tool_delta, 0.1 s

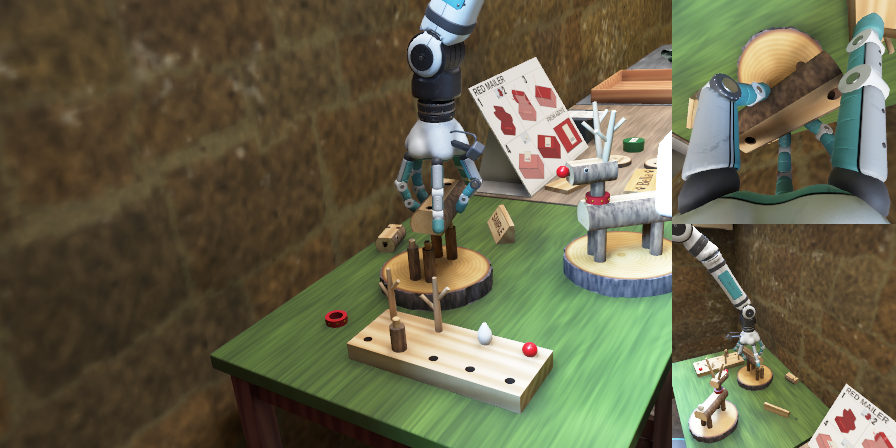R 122 381 1013, -6 100 6, -90 -8 43, 56, tips 0 -39 146, 100 -33 140, 20 28 146, -19 29 146, -99 -32 141. Base. Camera 544, -5 36 93, 99 13 0

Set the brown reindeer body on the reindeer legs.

R492515500507502510485t500530486i500500500m497475490r502476491l499500499
